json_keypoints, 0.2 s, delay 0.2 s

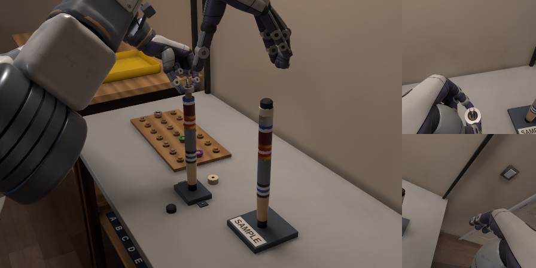R 556 -188 1226, 0 0 -100, 100 0 0, 96, tips 15 -12 123, 21 106 124, 4 106 125, -13 107 122, -28 104 102. L 541 213 1046, 23 -45 -87, -89 -45 0, 12, tips 15 -28 124, 16 -65 125, 6 -45 63, -10 -42 56, -22 -42 51. Base. Camera 386 -806 1424, 16 88 -44, 98 -19 -3
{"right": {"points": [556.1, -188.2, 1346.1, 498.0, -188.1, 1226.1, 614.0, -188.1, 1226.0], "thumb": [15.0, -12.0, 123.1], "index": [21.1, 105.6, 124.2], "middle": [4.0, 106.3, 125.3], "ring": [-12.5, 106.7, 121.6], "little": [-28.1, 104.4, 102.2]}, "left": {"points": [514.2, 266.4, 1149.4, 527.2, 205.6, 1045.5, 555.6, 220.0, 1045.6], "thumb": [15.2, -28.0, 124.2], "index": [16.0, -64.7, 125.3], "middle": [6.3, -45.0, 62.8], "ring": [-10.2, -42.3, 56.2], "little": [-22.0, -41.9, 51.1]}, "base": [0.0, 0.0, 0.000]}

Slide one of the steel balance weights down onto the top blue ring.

{"right": {"points": [556.1, -188.2, 1346.2, 498.0, -188.1, 1226.3, 614.0, -188.0, 1226.1]}, "left": {"points": [514.7, 266.3, 1132.8, 533.0, 208.2, 1028.9, 550.8, 217.2, 1028.9], "thumb": [16.4, -42.8, 120.2], "index": [17.8, -50.8, 121.2], "middle": [6.3, -44.5, 63.0], "ring": [-10.4, -42.1, 56.2], "little": [-21.6, -42.0, 51.3]}, "base": [0.0, 0.1, 0.000]}
